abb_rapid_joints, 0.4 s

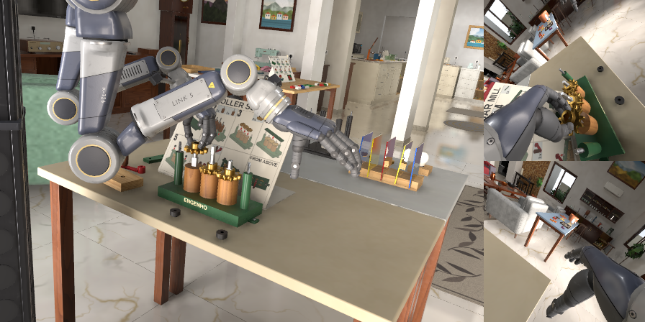R joints 25 3 -7 118 -19 -67 28, 461 -382 243, 31 -14 -94, 66 -68 32, 96, tips 15 -12 123, 21 106 124, 4 106 125, -13 107 122, -28 104 102. L joints -7 -6 -5 120 20 -84 -33, 359 73 170, 0 1 -100, -68 74 0, 20, tips 15 -27 124, 24 -63 126, 6 -62 125, -10 -43 56, -22 -42 51. Torso joints 691. Base. Camera 3 -998 479, 40 87 -30, 91 -39 10
T_ROB_R: MoveAbsJ [25.4,2.6,-7.4,117.8,-18.7,-67.1,28.2], vmax, fine, tool0;
T_ROB_R: g_MoveTo 96.0;
T_ROB_R: Set_thumb [15.0,-12.1,123.1];
T_ROB_R: Set_index [21.4,105.9,124.2];
T_ROB_R: Set_middle [4.0,106.4,125.3];
T_ROB_R: Set_ring [-12.5,106.7,121.6];
T_ROB_R: Set_little [-28.1,104.4,102.2];
T_ROB_L: MoveAbsJ [-7.0,-5.6,-4.6,120.1,20.1,-83.6,-32.8], vmax, fine, tool0;
T_ROB_L: g_MoveTo 20.0;
T_ROB_L: Set_thumb [14.8,-27.4,124.4];
T_ROB_L: Set_index [23.9,-62.8,126.0];
T_ROB_L: Set_middle [5.7,-61.9,125.3];
T_ROB_L: Set_ring [-10.0,-43.3,55.7];
T_ROB_L: Set_little [-21.9,-41.6,51.2];
Set_torso [691.5];
Set_base [0.0,0.0,0.0];

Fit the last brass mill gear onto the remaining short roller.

T_ROB_R: Set_thumb [14.9,-12.0,123.1];
T_ROB_R: Set_index [21.1,105.6,124.3];
T_ROB_R: Set_ring [-12.6,106.7,121.6];
T_ROB_L: MoveAbsJ [-6.9,-6.7,-4.4,118.9,20.2,-81.5,-33.8], vmax, fine, tool0;
T_ROB_L: g_MoveTo 5.2;
T_ROB_L: Set_thumb [18.0,-56.9,113.5];
T_ROB_L: Set_index [20.9,-44.9,119.1];
T_ROB_L: Set_middle [5.3,-49.8,119.7];
T_ROB_L: Set_ring [-10.4,-42.9,55.7];
T_ROB_L: Set_little [-21.2,-40.9,52.0];
